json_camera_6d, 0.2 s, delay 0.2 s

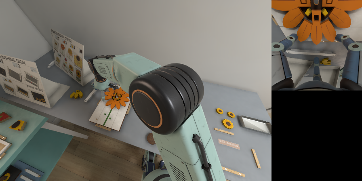R -223 5 623, -23 48 85, -72 50 -48, 104, tips 0 -65 147, 54 32 146, -45 25 147. Base. Camera 574, 0 -56 -83
{"arm": {"position": [-0.223, 0.005, 0.623], "rotation": [0.655, 0.720, -0.228, -0.720, 0.504, -0.477], "gripper": 0.104, "thumb": [0.000, -0.065, 0.147], "index": [0.054, 0.032, 0.146], "middle": [-0.045, 0.025, 0.147]}, "base": [0.000, 0.000, 0.000]}

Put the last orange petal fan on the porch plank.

{"arm": {"position": [-0.223, 0.012, 0.633], "rotation": [0.655, 0.720, -0.228, -0.720, 0.505, -0.476], "gripper": 0.088, "thumb": [0.000, -0.058, 0.147], "index": [0.048, 0.024, 0.147], "middle": [-0.044, 0.025, 0.147]}, "base": [0.000, 0.000, 0.000]}
